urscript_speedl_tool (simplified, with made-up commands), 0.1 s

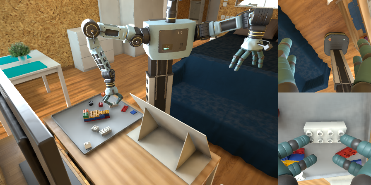R -187 707 999, 11 96 -25, 92 0 40, 47, tips 19 -31 114, 19 32 116, -19 21 110, -19 -21 110. L 513 341 798, 0 100 0, -97 0 -23, 112, tips 19 66 131, 19 -66 131, -19 -66 131, -19 66 131. Base. Camera 733, -1 52 85, 100 2 0

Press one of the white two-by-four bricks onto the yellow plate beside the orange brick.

right: speedl(in_tool([-0.040, -0.008, -0.132, -0.04, 0.01, -0.08]), a=5)
right: rq_move(183)
right: set_thumb([0.000, 0.000, 0.000])
right: set_index([0.000, -0.009, -0.004])
right: set_middle([0.000, 0.000, 0.000])
right: set_ring([0.000, 0.000, 0.000])
left: speedl(in_tool([0.002, 0.004, 0.000, 0.00, 0.00, 0.00]), a=5)
left: rq_move(0)
left: set_thumb([0.000, 0.000, 0.000])
left: set_index([0.000, 0.000, 0.000])
left: set_middle([0.000, 0.000, 0.000])
left: set_ring([0.000, 0.000, 0.000])
set_base([0.000, 0.000, 0.00])
